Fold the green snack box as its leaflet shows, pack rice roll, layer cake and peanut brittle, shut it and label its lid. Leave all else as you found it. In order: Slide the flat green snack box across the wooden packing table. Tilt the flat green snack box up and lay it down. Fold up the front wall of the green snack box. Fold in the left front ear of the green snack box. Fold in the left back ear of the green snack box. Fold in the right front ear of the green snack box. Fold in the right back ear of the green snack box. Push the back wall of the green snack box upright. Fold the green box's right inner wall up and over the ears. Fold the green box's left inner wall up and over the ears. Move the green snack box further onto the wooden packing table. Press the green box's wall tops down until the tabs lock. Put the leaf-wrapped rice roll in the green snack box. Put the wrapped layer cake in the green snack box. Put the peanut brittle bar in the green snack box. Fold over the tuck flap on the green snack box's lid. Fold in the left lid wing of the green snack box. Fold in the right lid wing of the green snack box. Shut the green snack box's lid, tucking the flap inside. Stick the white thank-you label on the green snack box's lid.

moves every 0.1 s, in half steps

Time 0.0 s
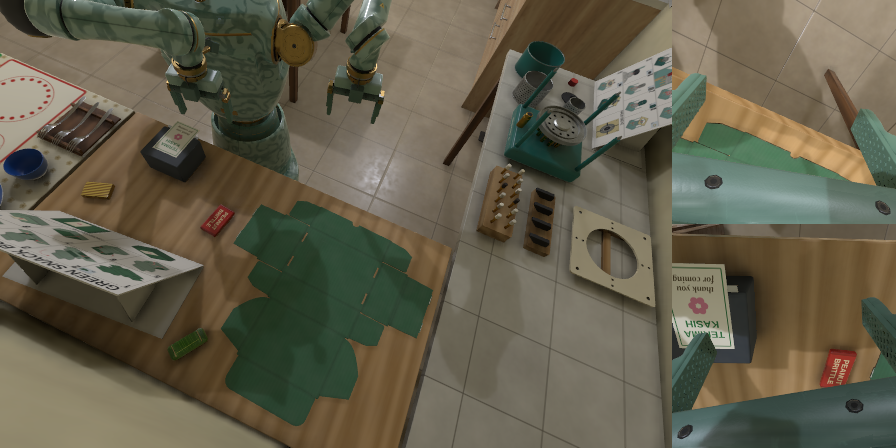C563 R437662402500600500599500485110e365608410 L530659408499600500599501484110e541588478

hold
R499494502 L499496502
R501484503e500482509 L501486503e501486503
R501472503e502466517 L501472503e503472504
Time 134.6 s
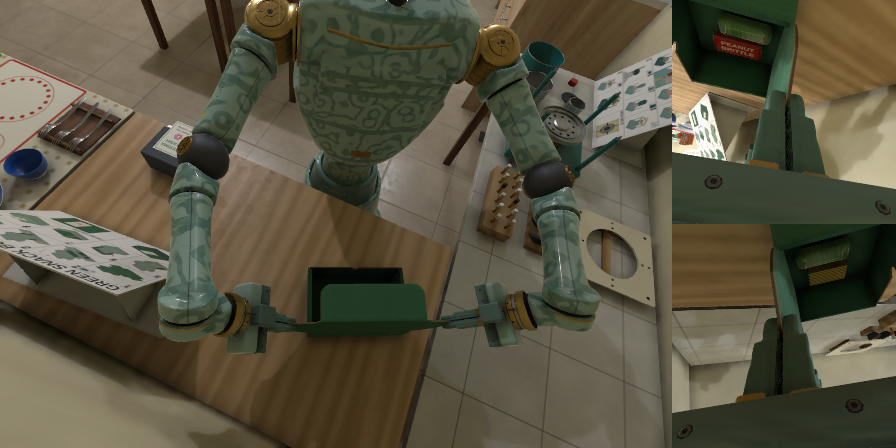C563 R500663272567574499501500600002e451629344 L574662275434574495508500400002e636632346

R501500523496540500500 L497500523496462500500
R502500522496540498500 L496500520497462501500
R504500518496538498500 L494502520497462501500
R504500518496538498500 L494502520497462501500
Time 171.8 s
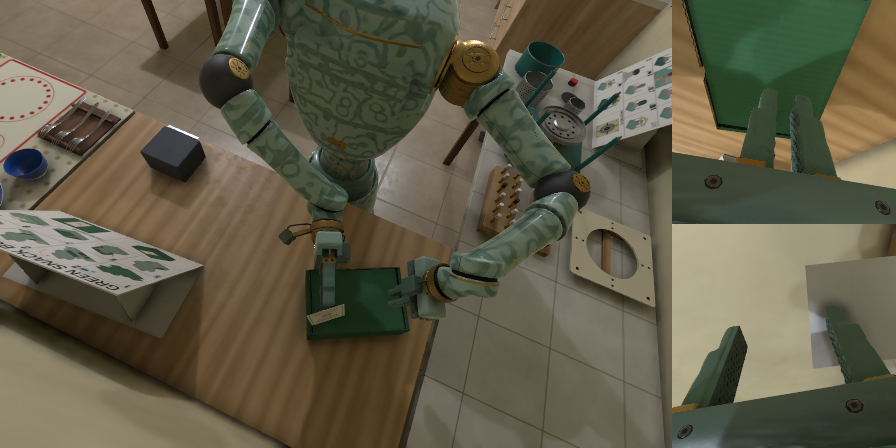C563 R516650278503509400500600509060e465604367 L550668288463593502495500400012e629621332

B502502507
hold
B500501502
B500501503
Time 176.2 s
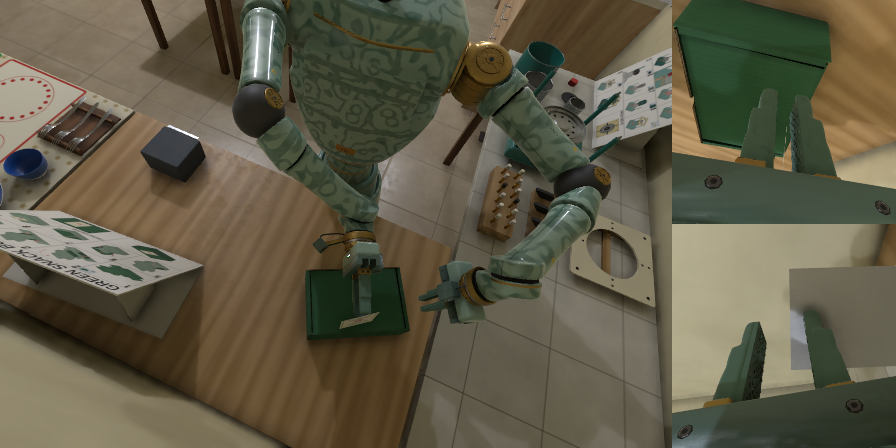C563 R533655277501506400487599505030e481607356 L567668286463593498504500400012e642621336

R498500504e504498500
Re500502500
hold
hold
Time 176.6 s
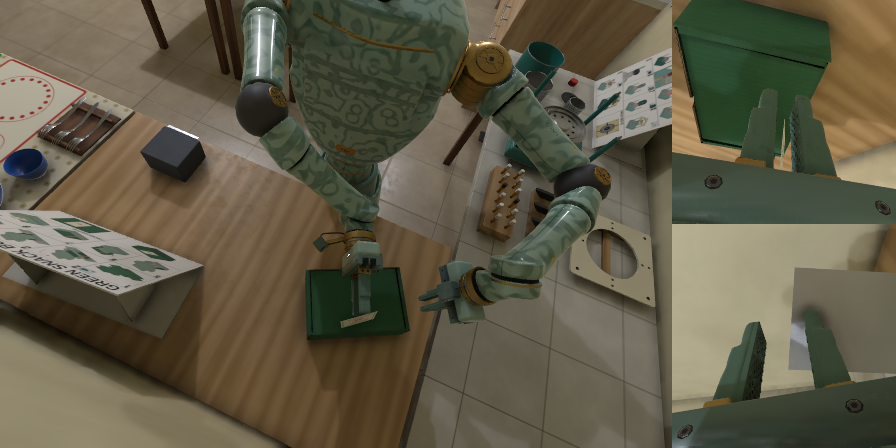C563 R533656277500506400486599505030e481607356 L567668286463593498504500400012e642621336

hold
hold
hold
hold
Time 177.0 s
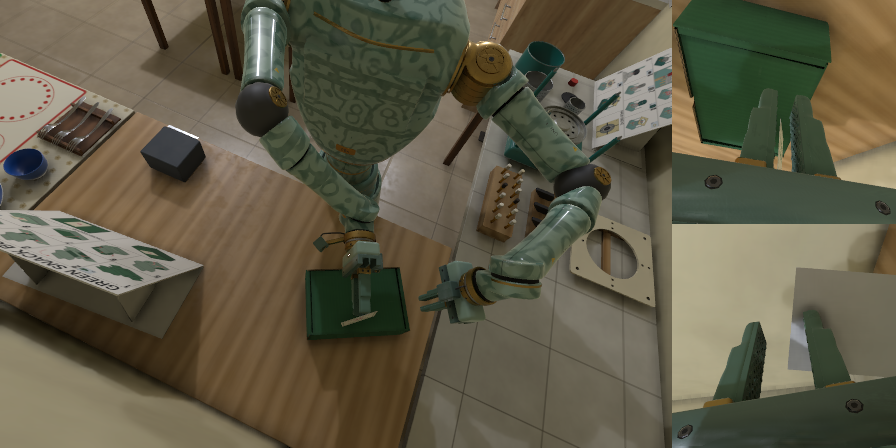C563 R533656277500506400486599505030e481607356 L567668286463593498504500400012e642621336

hold
hold
hold
hold
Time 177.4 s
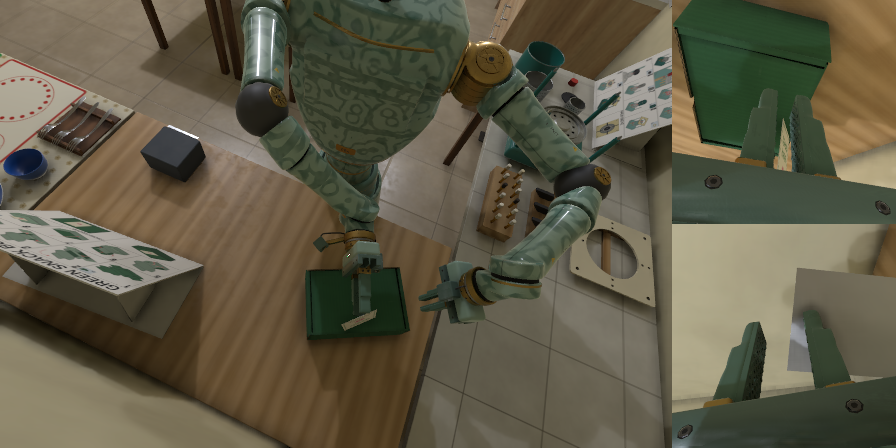C563 R533656277500506400486599505030e481607356 L567668286463593498504500400012e642621336

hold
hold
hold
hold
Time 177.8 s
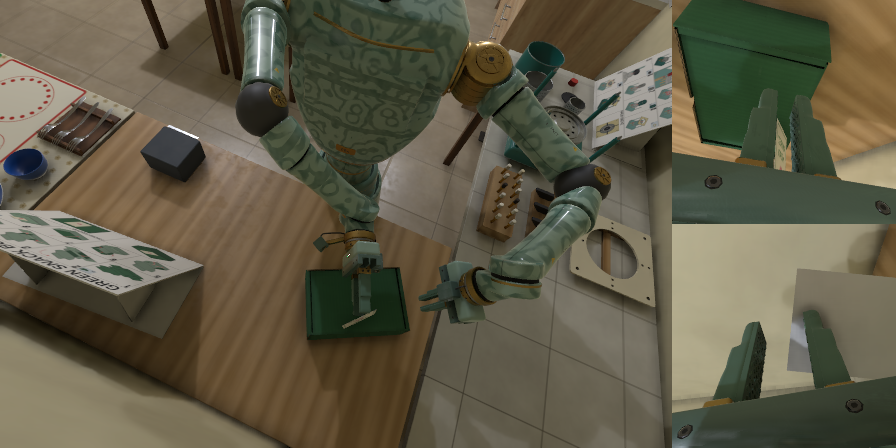C563 R533656277500506400486599505030e481607356 L567668286463593498504500400012e642621336

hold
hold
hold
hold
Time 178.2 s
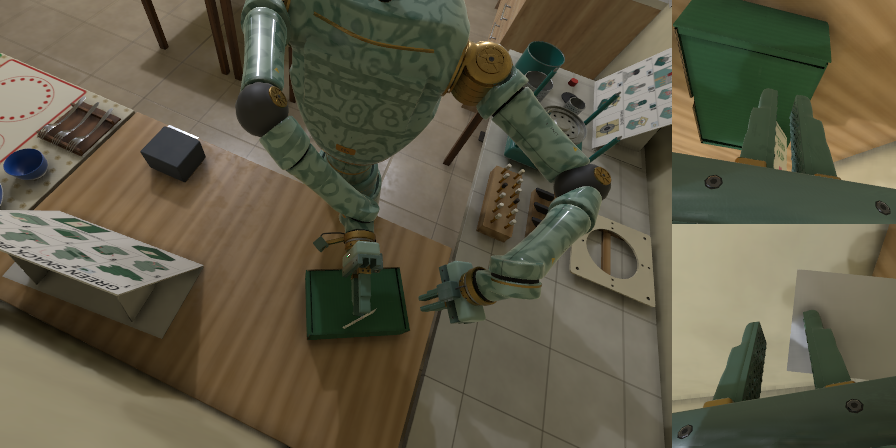C563 R533656277500506400486599505030e481607356 L567668286463593498504500400012e642621336

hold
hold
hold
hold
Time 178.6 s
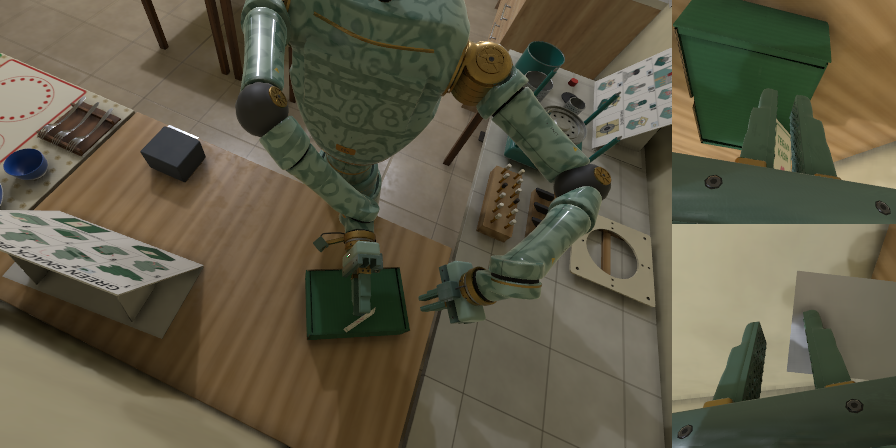C563 R533656277500506400486599505030e481607356 L567668286463593498504500400012e642621336

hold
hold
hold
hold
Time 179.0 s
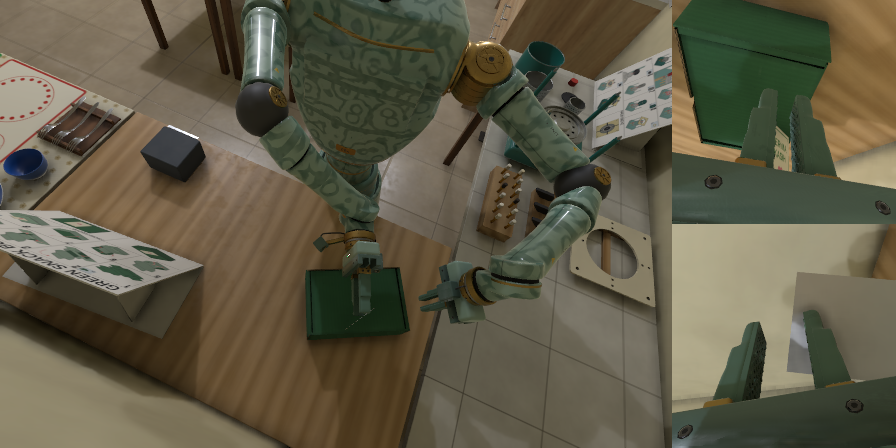C563 R533656277500506400486599505030e481607356 L567668286463593498504500400012e642621336

R493498505
R486498509499498497500
R482498509500498496500e473502499
R484498509500498496500e470506500
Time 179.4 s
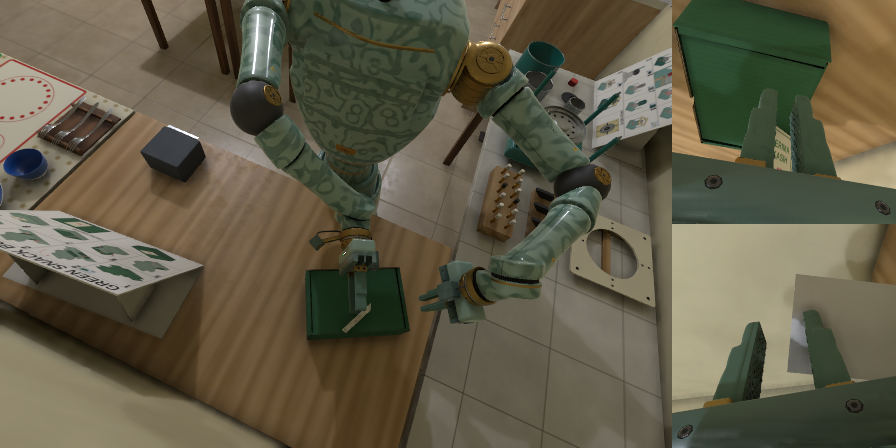C563 R531655278501506400488599505030e478607356 L567668286463593498504500400012e642621336

R490504515501498494500
R496506520501498494500
R505510525503498495500
R509512525503496495500
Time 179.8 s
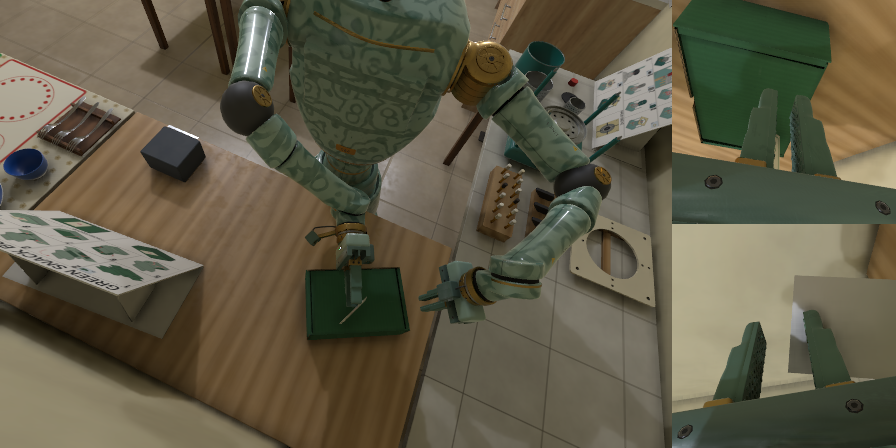C563 R530657282503507400492599507030e475607356 L567668286463593498504500400012e642620336

R510516528503496495500
R510518528503498495500
R509520530503500495500
R506524532505500496500
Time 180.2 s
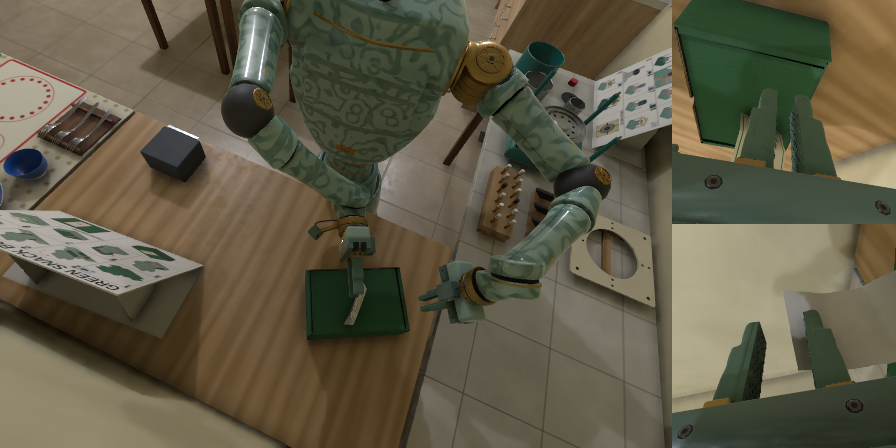C563 R532661288505509401496600509030e475609356 L567668286463593498504500400012e642620336

R502526535505500496500
R500526534505500496500
R499530531506500497500
R498534529507500499500e488530501
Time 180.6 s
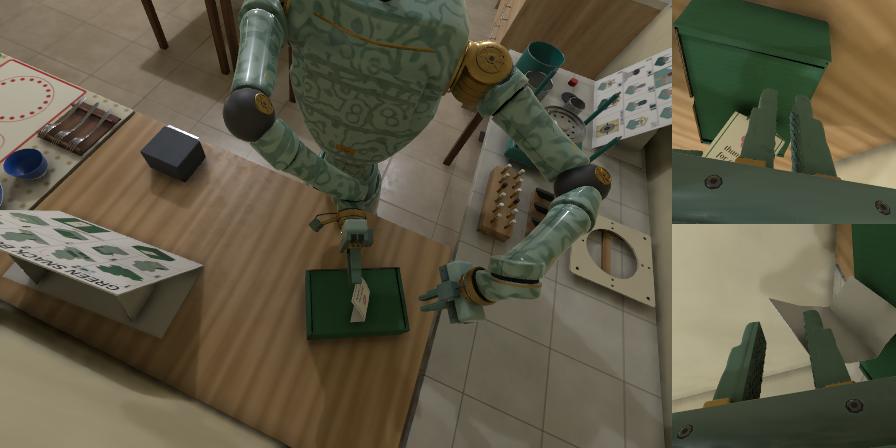C563 R532667295506513401499599513030e475611356 L567668286463593498504500400012e642620336

R498534529507500499500e487532502
R498532526507500499500
R499532522506500501500
R500532518506500501500
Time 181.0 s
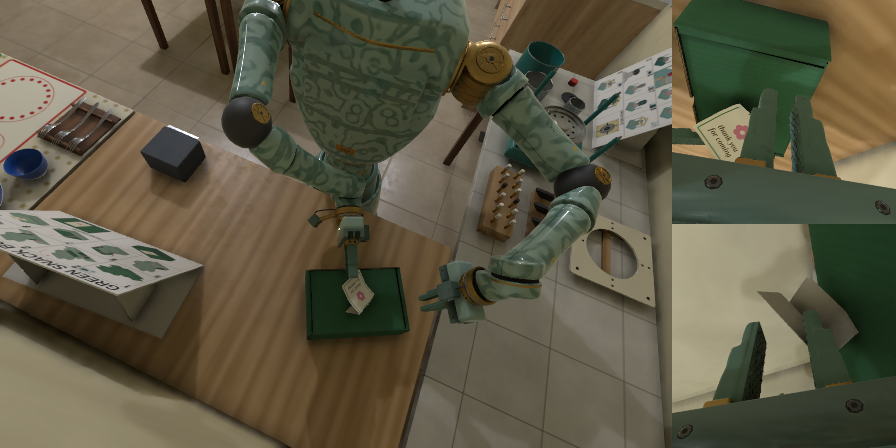C563 R532674300506518402499598518030e474617356 L567668286463593498504500400012e642621336

R500530513506500501500
R499526511507500499500
R500516509504500500500
hold
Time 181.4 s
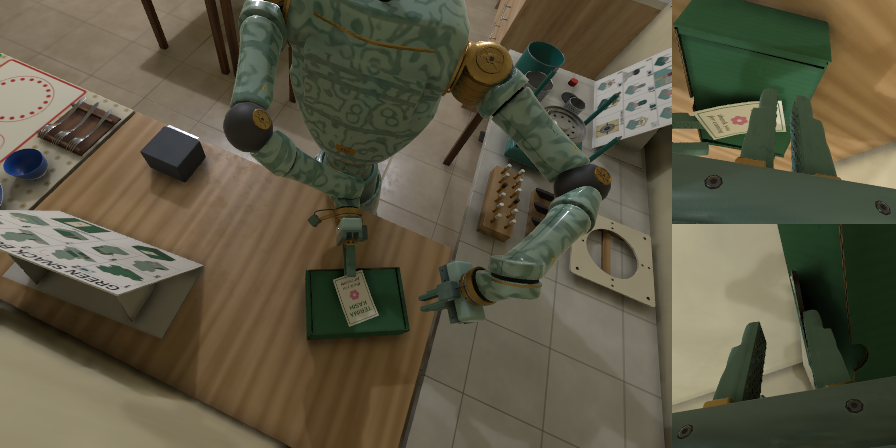C563 R532680303506522403499598522030e474620357 L567668286463593498504500400012e642621336

hold
hold
R500498500500500500470
hold
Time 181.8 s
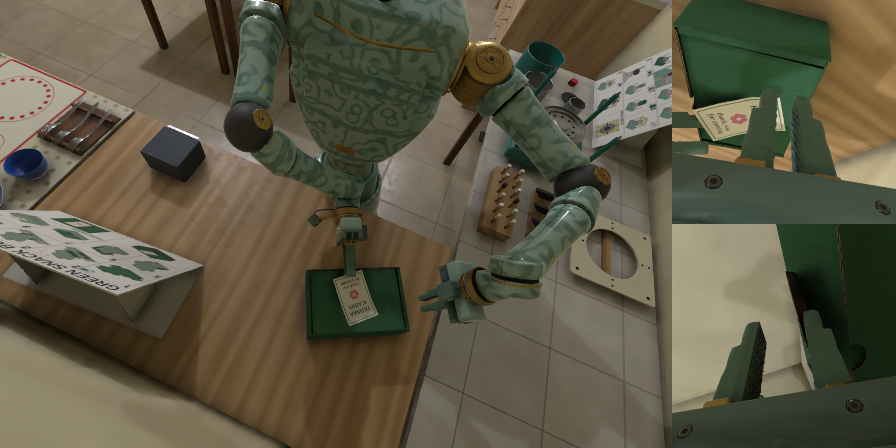C563 R532680303506522403499597522018e474620357 L567668286463593498504500400012e642621336

hold
hold
R499500502500502500500 L496500500
R499502502500514500500e530498498 L468506497501500498500
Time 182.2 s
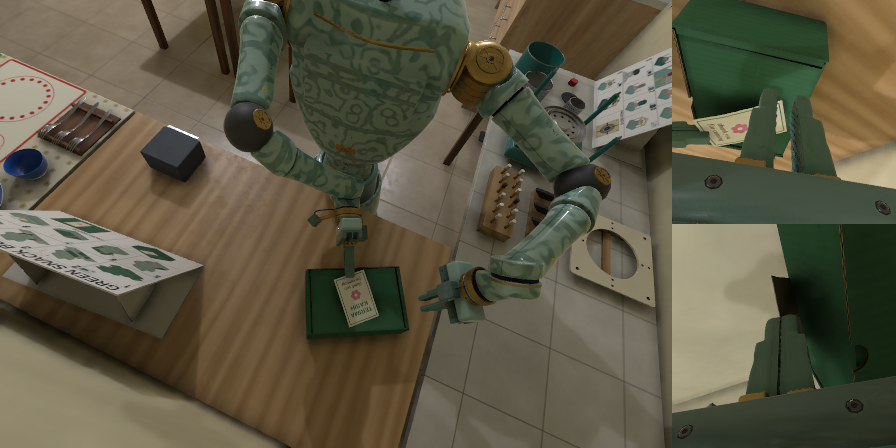C563 R531680303505522403499597522000e474620357 L567668286463593498504500400012e642621336

R501504503500528500500e557496499 L439512495500500496500
R500506504500532500500e569496502 L424516494499498493500
R499506506500532500500e565498505 L422516493499498493500
R499508506500526500500 L424516494501498494500
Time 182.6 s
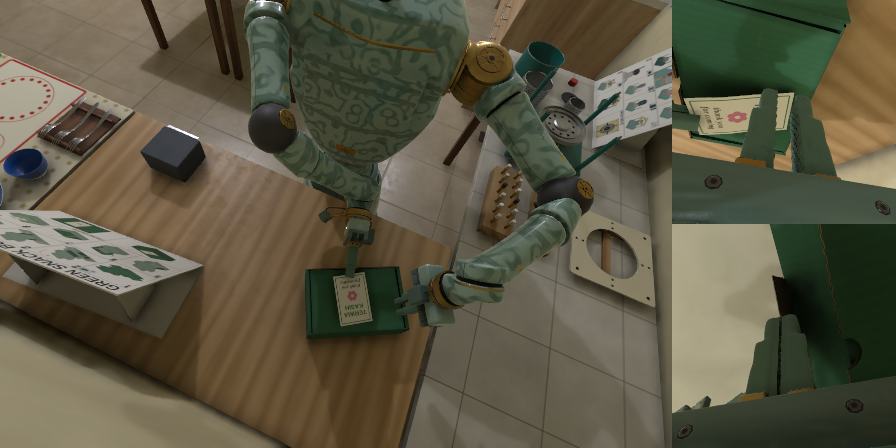C563 R531681303485522404504597522000e487619357 L552672284467594498505500400012e630623329

R500508504501518498500 L429514492500498496500
R499504502 L455508495499500497500
L484502501
hold
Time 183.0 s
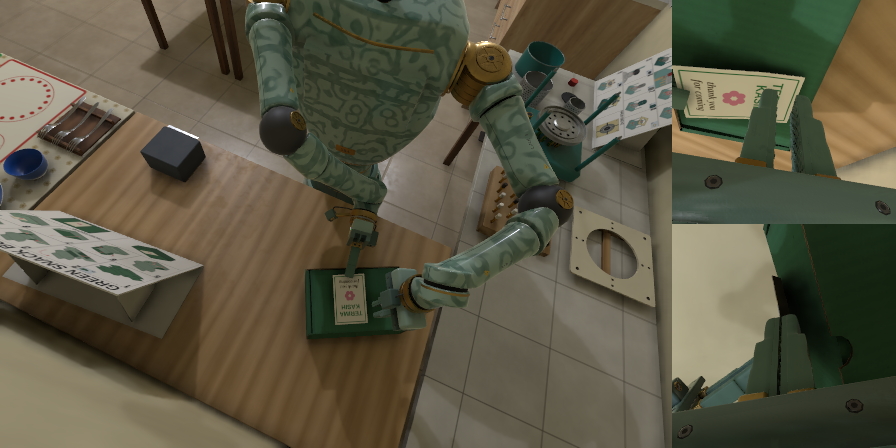C563 R531682304477523405506597522000e490621358 L542674283469595498505500400012e621624325

hold
R496498503500498500500 L475516500500500496500
R493498505500494500500 L447532501501500494500
L436538500500500491500
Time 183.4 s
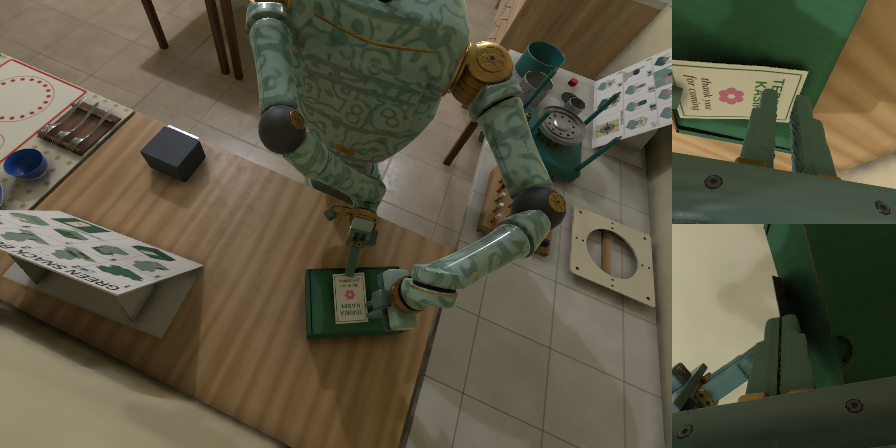C563 R531682304479523405506597522000e489620357 L537677283471596499505500400012e615625323

L443536501500498491500
R502498501 L462532500
L481532501499500497500
L493530501
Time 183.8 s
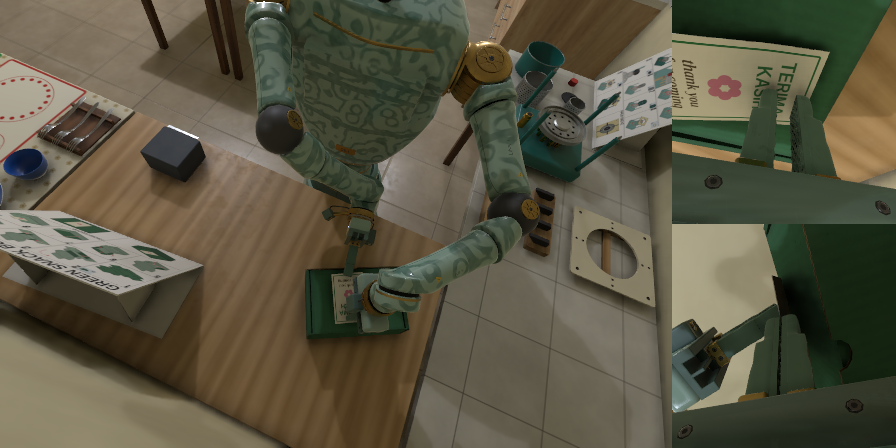C563 R530682304480523405505597522000e488620357 L528685284476597499506500400012e605629322

L499524502
L502516501
hold
hold
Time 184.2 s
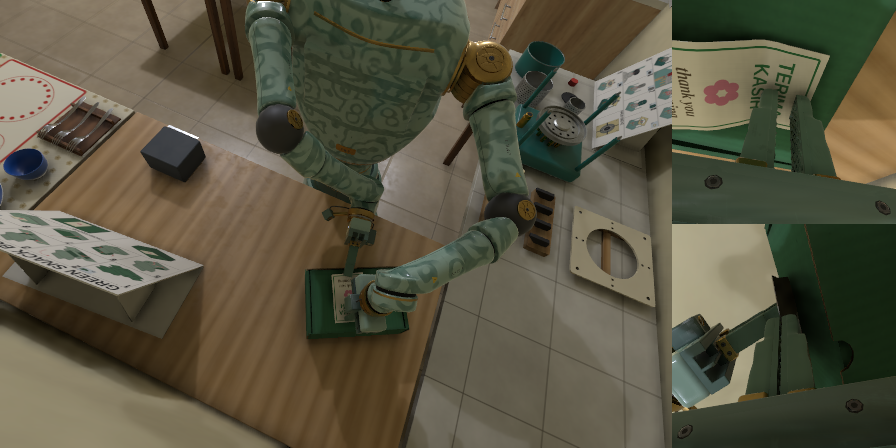C563 R530682304480523405505597522000e488620357 L528686284476597498506499400012e605630322

R501500503500500500512
hold
hold
hold
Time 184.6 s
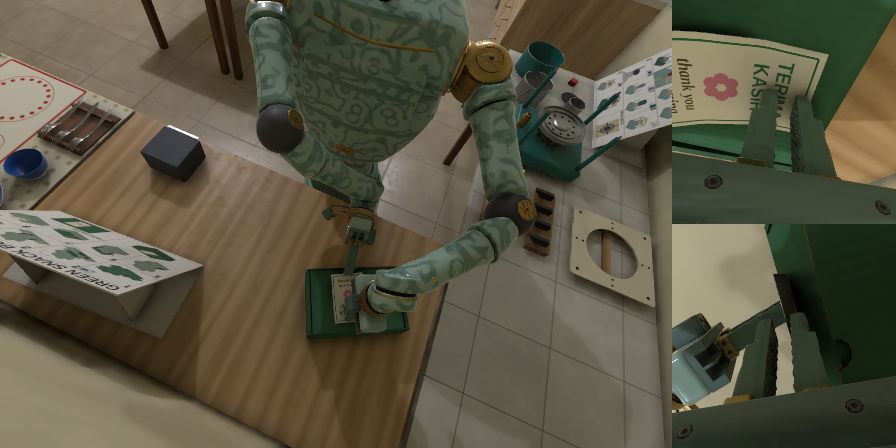C563 R530682305480523405505597522012e489620357 L528686283476597498506499400012e605630322

R497498505500498500500
R494496515500494500500
R493496521500490500500
R491496525500490500500e480490496
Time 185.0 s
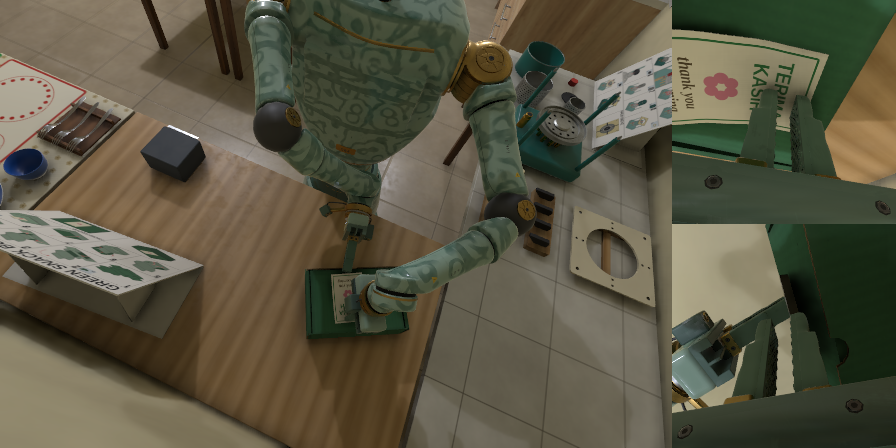C563 R530682308484523404504597522012e487618357 L528686283476597498506499400012e605630322

R491496525500490500500e479494498
R492496523500490500500e479492498
R494496520500492500500
hold
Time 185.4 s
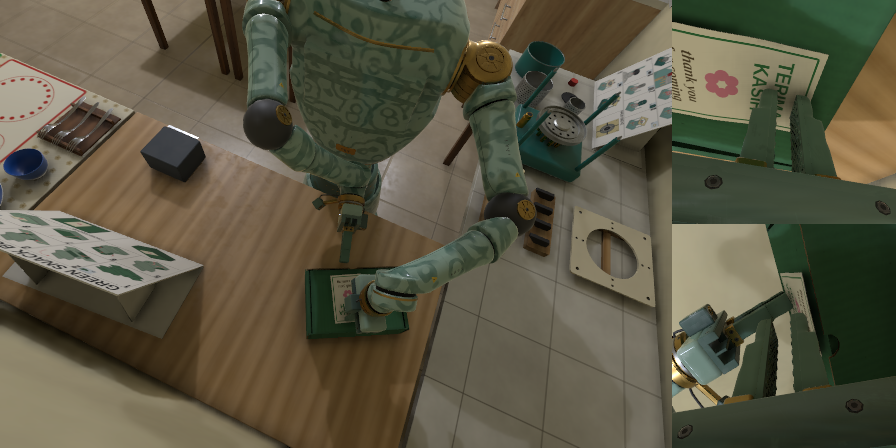C563 R528681313491523403502597523012e483617356 L528686283476597498506499400012e605630322

hold
R501500498500500500500
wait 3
R501502498
R502502496
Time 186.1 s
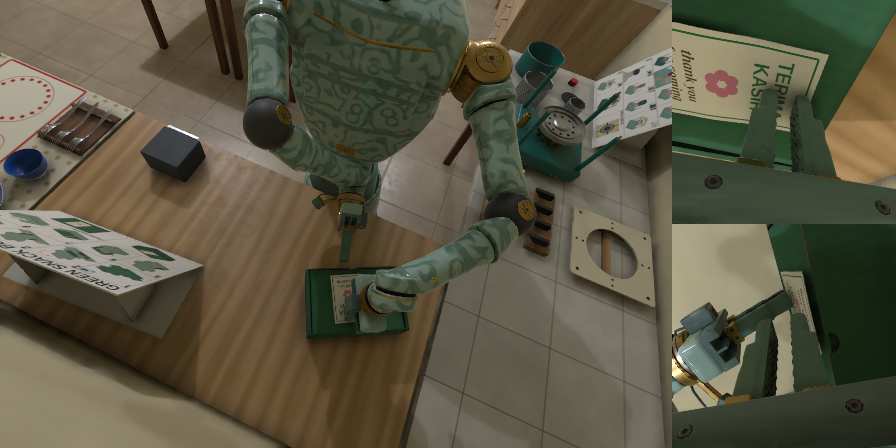C563 R528681313491523403502597523012e483617356 L528686283476597498506499400012e605630322

hold
hold
hold
R459486496502488501512 L499496511498500499500
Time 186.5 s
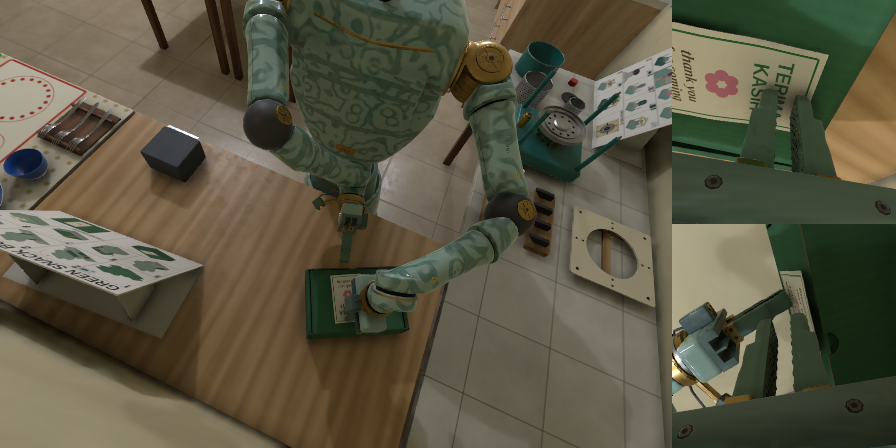C563 R528681313492523403502597523012e483617356 L528686284476597498506499400012e605630322

R419472495502476501524 L498482521
R402464498503472499500 L495480531497500501500
R404464501503472499512 L496488541
R405466500503472499500 L498502538500500500500
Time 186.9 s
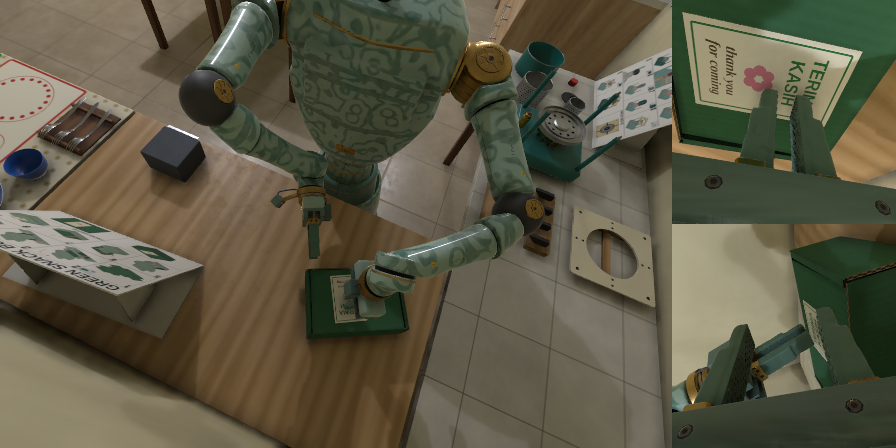C563 R507673312512525404497597525048e458606358 L527684291476597496506497400012e608629322

R403466499504472500512 L499512527
R403466499504472500500e362454577 L499520515
R411468501502472501500e366474592 L501520507
R442480503502482501500e412490569 L501514503
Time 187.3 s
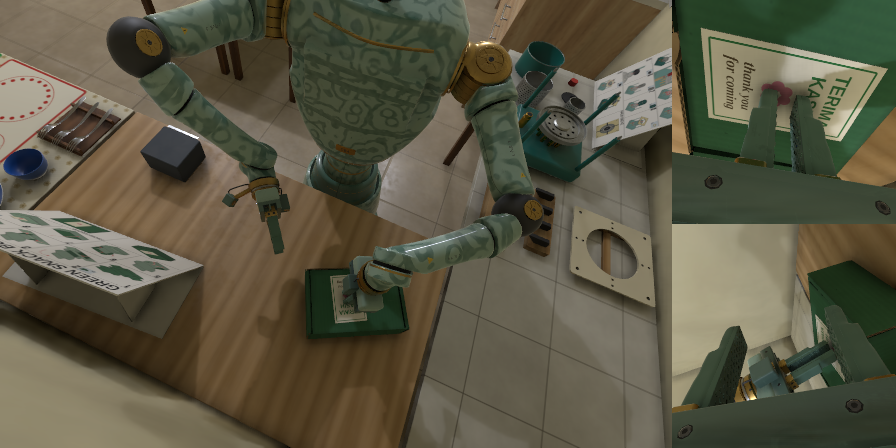C563 R488667312530527409492596526060e430596374 L527687293476597496506497400012e609630323

R477494501 L501506503
L500492509
L499478520
L496480534
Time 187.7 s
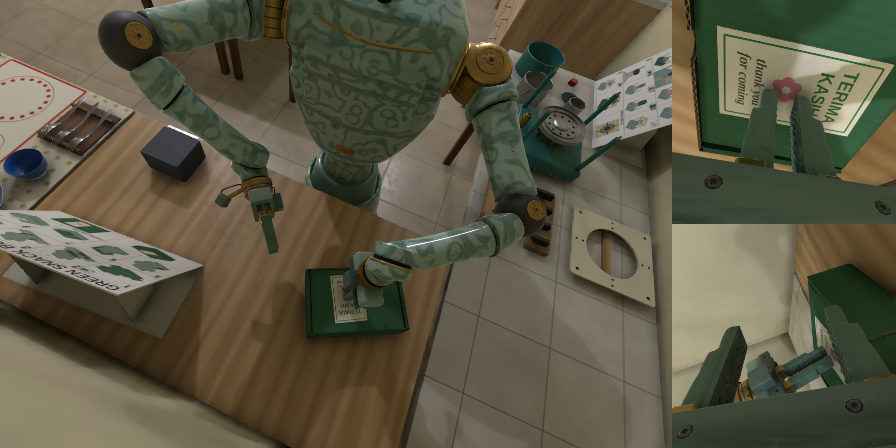C563 R487667312531528409491596527060e426596377 L527684296476597496506497400012e610629323

L496498541
L498518529
L501524512
L501518503
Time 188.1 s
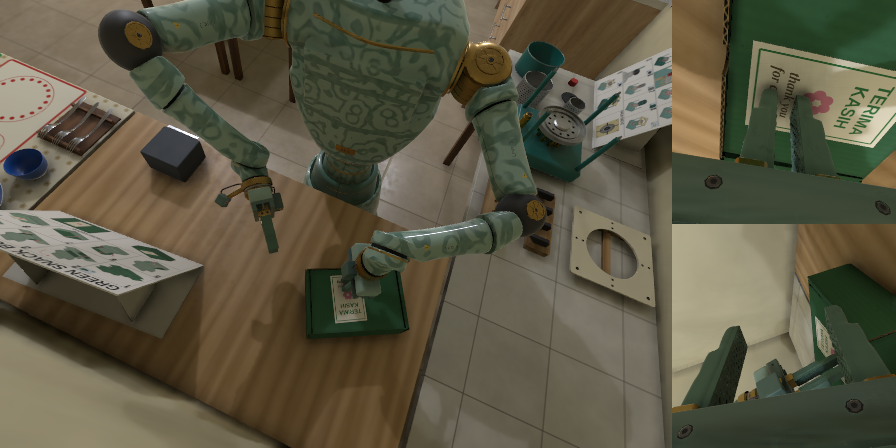C563 R487667312531528409491596527060e426596377 L527687301475597496506497400012e611631323

hold
hold
hold
L514468499501500498504
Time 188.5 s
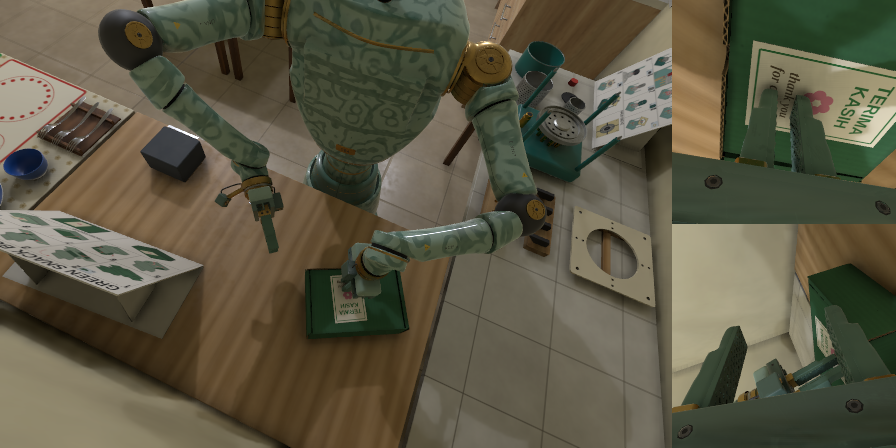C563 R487667312531528409491596527060e426596377 L527687301476597496506497400012e611631323

L531434496500500500518
L554426488501500503500
L576442481501500503513
L587452476504500502500
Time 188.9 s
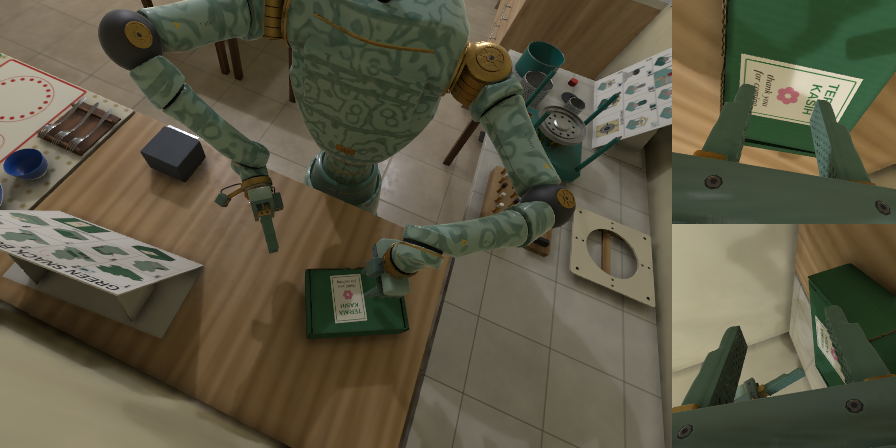C563 R487667312531528409491596527060e426596377 L540673298475597496506498400043e621624325

L590454475504500502514
L590454475
L587454476501502503513
L587454476
